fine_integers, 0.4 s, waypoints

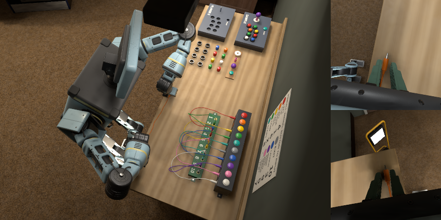R 309 -295 26, 0 -62 -79, -100 -1 0, 20. L 308 245 26, 2 39 -92, 100 -2 1, 20. Base. Camera 612 -593 1396, -18 45 -87, 93 36 -1
30917,-29470,2643,18447,-18319,6366,1978,30763,24476,2603,-20246,-19960,-4188,1996,0,0,0

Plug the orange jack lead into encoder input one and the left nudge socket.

30865,-29491,1390,18471,-18316,6372,1978,30713,24424,1303,-20248,-19984,-4182,1996,14,1,1
